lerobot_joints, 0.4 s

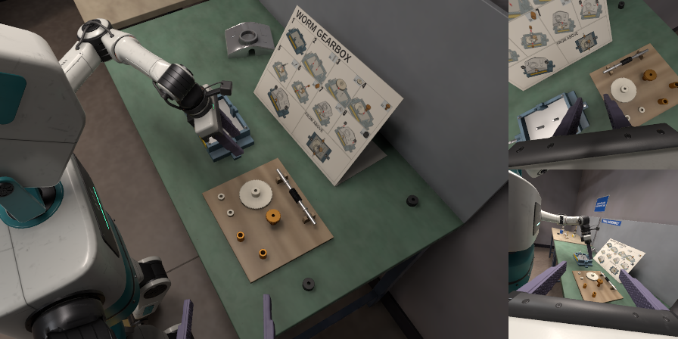R joints -31 34 64 134 -45 81 -55, 280 -266 234, 47 87 -12, 88 -45 14, 128. L joints 89 44 -79 118 -106 84 54, 490 127 112, 41 -14 -90, -33 -94 0, 51. Torso joints 339. Base. Camera 250 -445 936, 25 48 -84, 88 -48 -2
{"right_j1.pos": -30.7, "right_j2.pos": 34.2, "right_j3.pos": 64.4, "right_j4.pos": 134.3, "right_j5.pos": -45.0, "right_j6.pos": 81.4, "right_j7.pos": -55.2, "right_grip.pos": 100, "left_j1.pos": 89.4, "left_j2.pos": 44.3, "left_j3.pos": -79.2, "left_j4.pos": 118.4, "left_j5.pos": -106.4, "left_j6.pos": 84.3, "left_j7.pos": 54.2, "left_grip.pos": 40, "t1.pos": 339.0, "forward.pos": 0.0, "left.pos": 0.0, "turn_left.pos": 0.0}

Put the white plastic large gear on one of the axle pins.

{"right_j1.pos": -30.6, "right_j2.pos": 34.5, "right_j3.pos": 64.6, "right_j4.pos": 134.3, "right_j5.pos": -44.8, "right_j6.pos": 81.3, "right_j7.pos": -54.8, "right_grip.pos": 100, "left_j1.pos": 89.4, "left_j2.pos": 31.6, "left_j3.pos": -81.4, "left_j4.pos": 113.1, "left_j5.pos": -107.5, "left_j6.pos": 80.8, "left_j7.pos": 51.2, "left_grip.pos": 40, "t1.pos": 337.0, "forward.pos": 0.0, "left.pos": 0.0, "turn_left.pos": 0.0}
